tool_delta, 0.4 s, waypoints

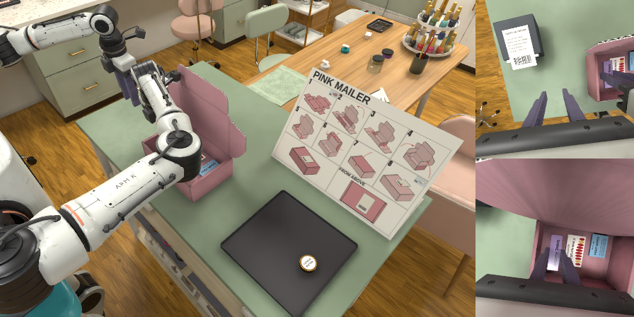R -204 714 735, 11 99 9, 69 -1 -72, 27. L -342 641 854, 3 100 3, 69 0 -72, 40. Base. Camera 776, 0 74 68, 100 0 0

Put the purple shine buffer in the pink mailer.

R494501544500500501515 L500500500500501500500 B500500500
